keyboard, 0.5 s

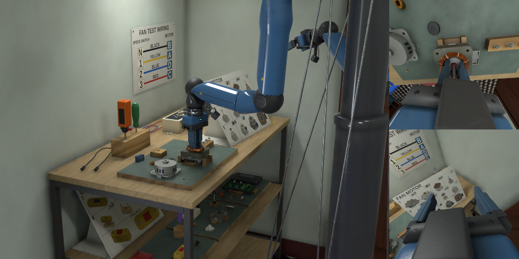R 424 309 2238, -43 42 80, 88 0 47, 94. L 3 628 1880, 0 100 0, 67 0 74, 21. Base. Camera 713, 0 29 96, 100 0 0

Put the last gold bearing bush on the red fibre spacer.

L> d1 r40 z9
